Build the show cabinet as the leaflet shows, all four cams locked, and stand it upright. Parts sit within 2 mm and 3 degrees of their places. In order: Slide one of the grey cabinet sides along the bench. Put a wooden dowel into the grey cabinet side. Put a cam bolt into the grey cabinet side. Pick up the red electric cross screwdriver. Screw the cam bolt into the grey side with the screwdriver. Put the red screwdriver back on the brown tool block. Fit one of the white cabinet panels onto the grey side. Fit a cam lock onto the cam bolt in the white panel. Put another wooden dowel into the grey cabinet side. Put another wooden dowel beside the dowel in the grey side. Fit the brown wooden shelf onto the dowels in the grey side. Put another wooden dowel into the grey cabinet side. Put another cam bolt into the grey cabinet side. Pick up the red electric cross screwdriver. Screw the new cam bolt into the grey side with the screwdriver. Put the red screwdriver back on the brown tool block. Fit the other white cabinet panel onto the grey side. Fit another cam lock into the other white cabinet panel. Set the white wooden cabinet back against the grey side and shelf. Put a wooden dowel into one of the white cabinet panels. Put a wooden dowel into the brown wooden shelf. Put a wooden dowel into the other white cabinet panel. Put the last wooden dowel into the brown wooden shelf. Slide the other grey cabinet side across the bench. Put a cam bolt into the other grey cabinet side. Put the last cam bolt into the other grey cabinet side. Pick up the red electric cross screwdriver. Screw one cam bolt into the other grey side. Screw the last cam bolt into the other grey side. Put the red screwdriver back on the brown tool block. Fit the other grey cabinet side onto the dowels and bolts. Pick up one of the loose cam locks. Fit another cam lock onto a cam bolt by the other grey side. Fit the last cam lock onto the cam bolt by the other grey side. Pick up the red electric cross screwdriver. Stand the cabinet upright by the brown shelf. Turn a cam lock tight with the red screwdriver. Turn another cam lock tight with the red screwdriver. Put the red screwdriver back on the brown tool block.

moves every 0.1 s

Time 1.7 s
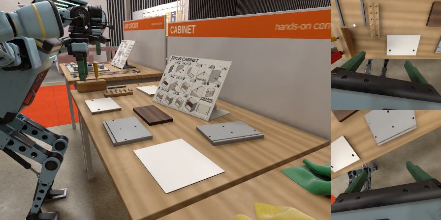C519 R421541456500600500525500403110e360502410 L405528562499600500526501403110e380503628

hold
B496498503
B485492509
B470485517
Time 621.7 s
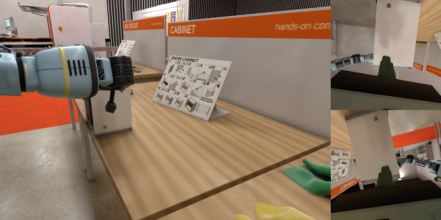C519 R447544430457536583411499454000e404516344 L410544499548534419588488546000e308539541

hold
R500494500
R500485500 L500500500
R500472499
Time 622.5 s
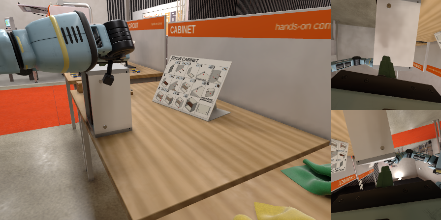C519 R447524430457536583411499455000e405509342 L410544499548534419588488546000e308539541

R500481500
R500491500
hold
hold
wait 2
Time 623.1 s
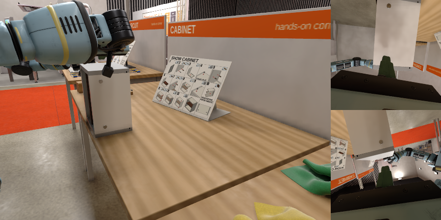C519 R447519430457536583411499455000e406506342 L410544499548534419588488546000e308539541

hold
B500502500
B500507500
B500512500
B500517500
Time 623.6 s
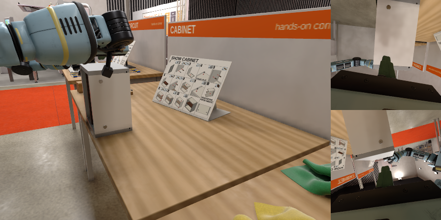C519 R446519432457536583411499455000e405506344 L409544501548534419588488546000e307539543

B500522500
B501526500
B501529500
B501532500
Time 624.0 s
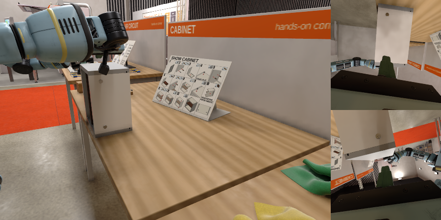C519 R441519440457536583411499455000e400506354 L405544509548534419588488546000e302539553

B500534500
B500536501
B501537501
B501537500
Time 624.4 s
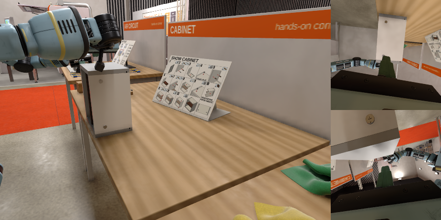C519 R433519455457536583411499454000e393506368 L397544524548534419588488547000e295539566

B501537500
B500536500
B500534500
B501531500
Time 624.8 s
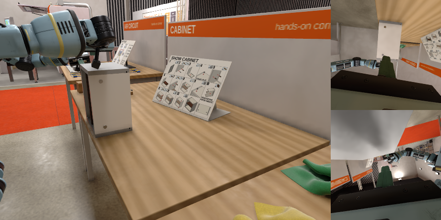C519 R426519469457536583411499454000e386506382 L390544538548534419588488546000e288539580

B501528500
B500525500
B500521500
B500516500
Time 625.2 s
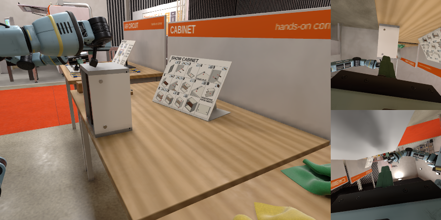C519 R421519479457536583411499454000e381506391 L385544548548534419588488546000e283539590

B500511500
B500506500
hold
hold
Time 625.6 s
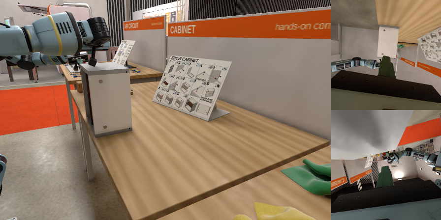C519 R420519482457536583411499454000e379506394 L383544551548534419588488546000e281539593

L498494503503502499540
L496488508507504498540
L492479516513508497540
L488474523518512496540
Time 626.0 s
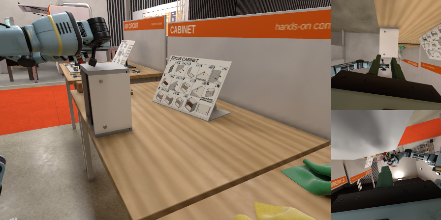C519 R420519482457536583411499454000e379506394 L381539554543541420590481539036e283534595

L486475529522515495530
L484484531525516495500
L484491534527517495500
L484494535527518494500
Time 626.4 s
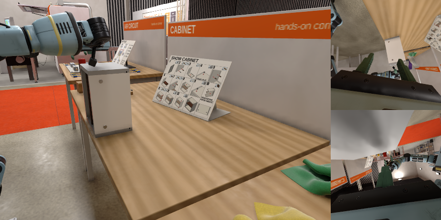C519 R420519482457536583411499454000e379506394 L375531567530565430594465507066e286520600

L484496536527518494500
L484498537527517494500
L485497536527517494500
L485497537527518494500
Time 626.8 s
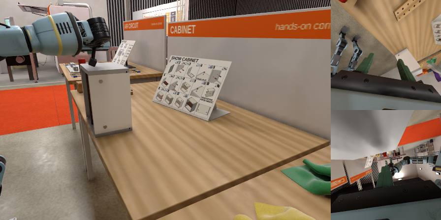C519 R420519482457536583411499454000e379506394 L368530583521587455587462468066e284510604

L486496537527518494500e489481510
L486497537527517494500e485483511
L487500537527517494500
L487505537527517494500
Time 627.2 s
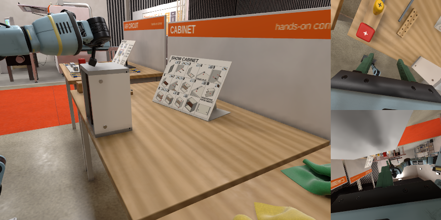C519 R420519482457536583411499454000e379506394 L362529599522597487571475434066e278504608

L488513536526516495500
L490520532523515495500
L492520524517511496500
L495514515511507497500
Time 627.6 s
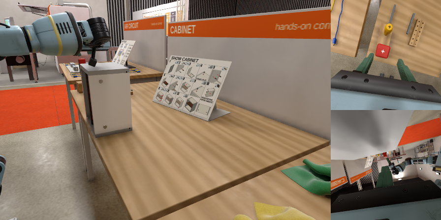C519 R420519482457536583411499454000e379506394 L357536612528595514553497415066e268506612

L498508506505504499500
L500503501
hold
L500500500500499500500
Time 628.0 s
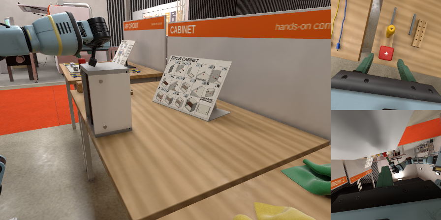C519 R420519482457536583411499454000e379506394 L356538614530594517550500413066e266507613

hold
hold
L501506500499500499500
L501513501
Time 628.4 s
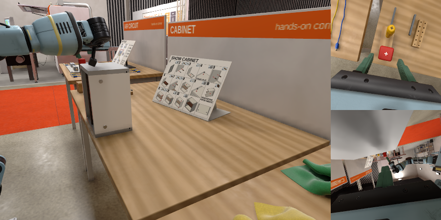C519 R420519482457536583411499454000e379506394 L357539614530594517550499414066e266507613

L503522503499499499500
L507529505499499498500
L510534505
L512534506e506510496
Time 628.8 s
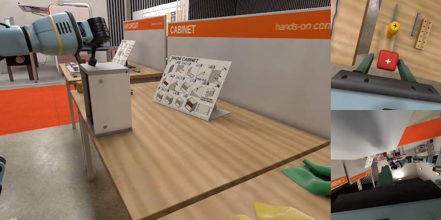C519 R420519482457536583411499454000e379506394 L360552616532593516551497414066e266512612

L510528504
L507520503
L503511502
hold
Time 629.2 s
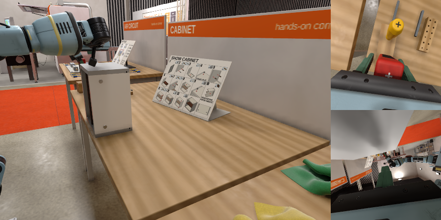C519 R420519482457536583411499454000e379506394 L362560617532593516551497414066e268515610

hold
hold
L500500499500500500460
L500500500500500500460
L500500500500500500460
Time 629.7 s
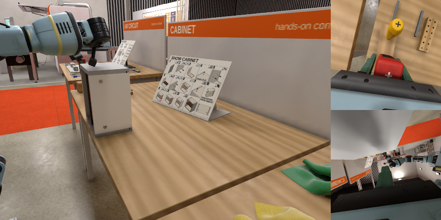C519 R420519482457536583411499454000e379506394 L362560617532593516551498414047e268515610

L500500500500500500460
L500500500500500500490
L500500500500500500490
L500500500500500500490
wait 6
L500500501
hold
hold
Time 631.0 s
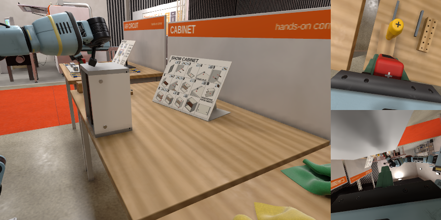C519 R420519482457536583411499454000e379506394 L362560617532593516551497414042e268515610

L500494501
L500486501
L499472501
L499462501
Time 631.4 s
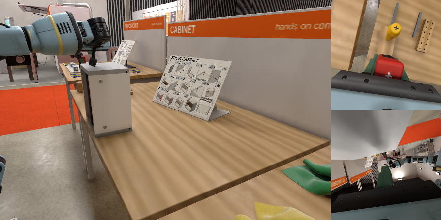C519 R420519482457536583411499454000e379506394 L362554618532593516551497414042e268513611

L498458501
L498459500
L499469500
L500480500
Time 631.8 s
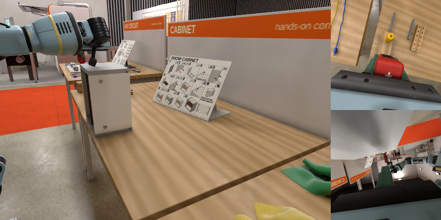C519 R420519482457536583411499454000e379506394 L362538618532593516551497414042e269507611

L500491500
hold
hold
hold
R500496500 L500496500
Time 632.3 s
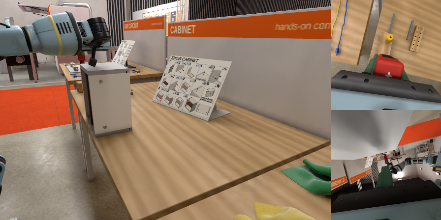C519 R420519482457536583411499454000e379506394 L362536618532593516551497414042e270506611

R499488500500500499500e498503504 L500487500e501496497
R499478499e496500509 L500476500500500499500e503492493
R500471499501500499500e495492511 L499468500501500498500e503487490
R500469499501500499500e495487513 L499467499e504485489
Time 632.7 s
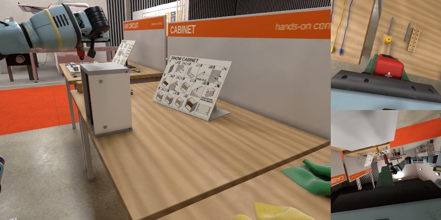C519 R420510482458536583411501454000e378505397 L362526618533593517551497414042e271503609

R499474500e494485513 L499472499e503483489
R499477500e493482513 L500476499e502481488
R500480500500500500500e493480514 L500479500e500481487
R500481500e492479516 L500480500e500482486
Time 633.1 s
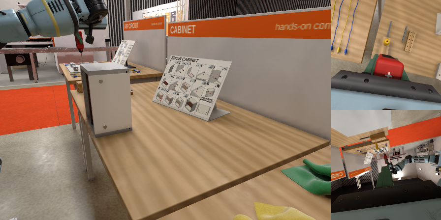C519 R420500481458536583411501454000e375497403 L362516618534593517551497414042e272495604

R500485500e491480519 L499485500e501484484
R501491500499500501500e489479524 L500491500e501486481
R502502501499500502500e490482526 L500502500499500502500e502492481
R501508502499500502500e494493517 L500508500e503501488
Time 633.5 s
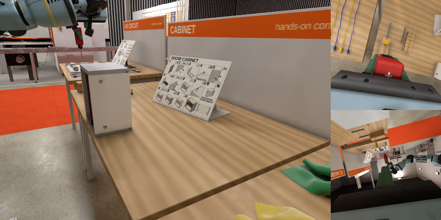C519 R420494481458536583411500454000e371488412 L362511618533593516551497414042e273489596

R501509501 L500508500
hold
hold
L499494499
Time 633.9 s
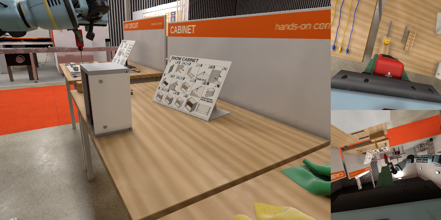C519 R420496482457536583411499454000e371488414 L362513618532593516551497414042e274490595

hold
B500497500
B501493500
B502488500
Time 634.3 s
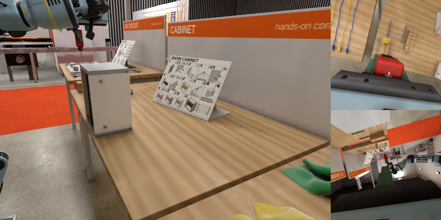C519 R421496481457536583411499454000e372488413 L362513617532593516551497414042e274490594

L501497498 B502484500
B502480500
B502477500
B503474500
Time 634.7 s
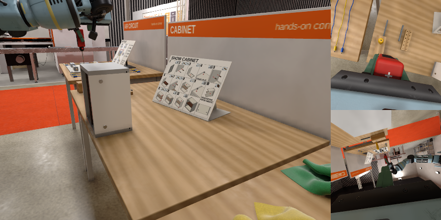C519 R425496475457536583411499454000e376488406 L366513611532593516551497414042e279490588

B503472501
B504469501
B504467500
B504465500
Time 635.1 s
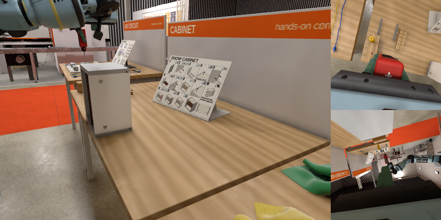C519 R432496465457536583411499454000e384488395 L373513601532593516551497414042e286490577

B504463500
B504462500
B504461500
B504461501
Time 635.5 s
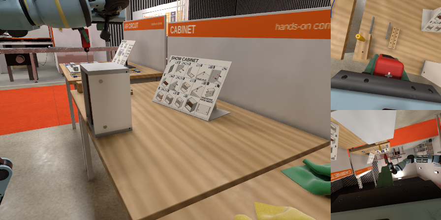C519 R442496450457536583411499454000e393488382 L384513586532593516551497414042e296490563

B505462501
B505462500
B504463500
B504464500
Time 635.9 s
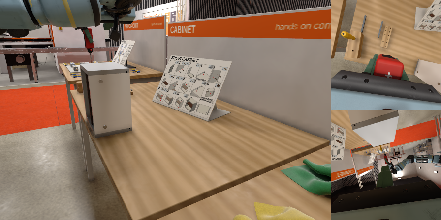C519 R452496436457536583411499454000e403488368 L393513573532593516551497414042e305490550

B504466500
B503468500
B503471501
B503474501
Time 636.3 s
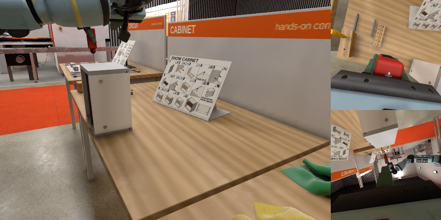C519 R459496426457536583411499454000e411488357 L400513562532593516551497414042e313490538

B503477500
B502480500
B502484500
B501488500
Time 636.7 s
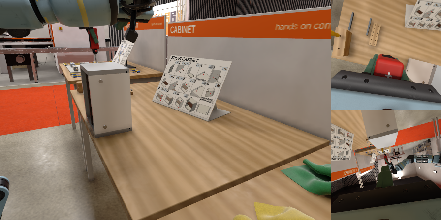C519 R465496418457536583411499454000e416488350 L406513554532593516551497414042e318490531

B501492500
B501495500
hold
hold
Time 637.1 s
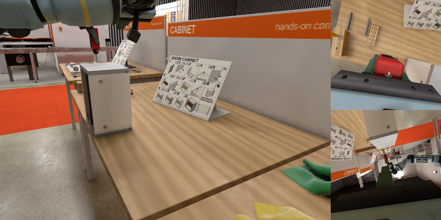C519 R466496416457536583411499454000e417488348 L407513552532593516551497414042e319490529

hold
hold
hold
hold
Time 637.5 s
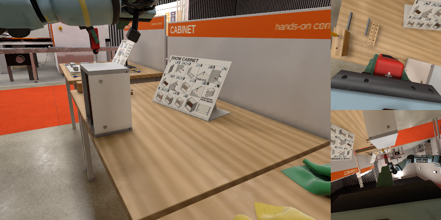C519 R466496416457536583411499454000e417488348 L407513552532593516551497414042e319490529

R494503499498497497540 L500495492500503500500
R486507498495494493540 L499491483500507500500
R474514495491489487540 L498483469501513500500
R465519493487484482532 L497478457501517501500
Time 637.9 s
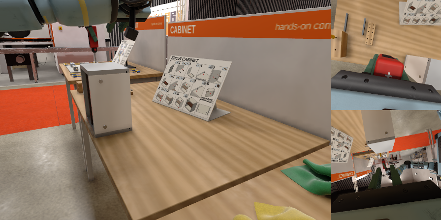C519 R460499415454547576416505446032e416491344 L407510545533593513542498409042e319490529

R461522493485480479500 L498474449501520501500
R463522494485478479500 L498473448501522501500
R468522496485477480500e501492492 L498474449501522501500e506483500
R475521499486475481500e504480495 L498476452500520501500e503474503
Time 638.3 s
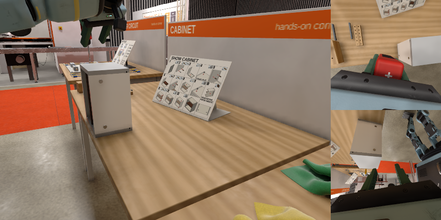C519 R445509412454575547440513421049e415493338 L406499523535594504512500401042e321487528

R480519501487474483500e506476503 L498481464500515501500e503479502
R483520502487473484500e506478510 L498488477500509501500e503486501
R485519504487472485500e506477514 L500494489500504500500e501493501
R487517504487472486500e505478517 L500496497
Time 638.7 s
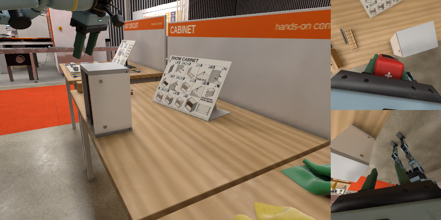C519 R438517413461590518474508404049e418483341 L406493512534594499497500400042e322480529

R488516505487471487500e504478520
R488516505488470488500e503478522
R489515505488470490500e502478524
R491516505488470490500e500480526
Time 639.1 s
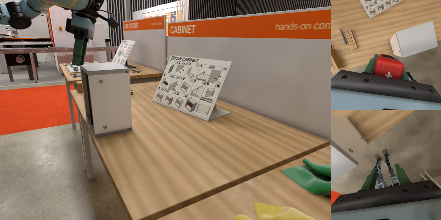C519 R433524415478597487518490402049e419473351 L406493512535594499497500400042e322480529

R491516506487470491500e499482528
R491514507487470492500e497485530
R491515507487470493500e496486531
R491513507487469494500e494489530
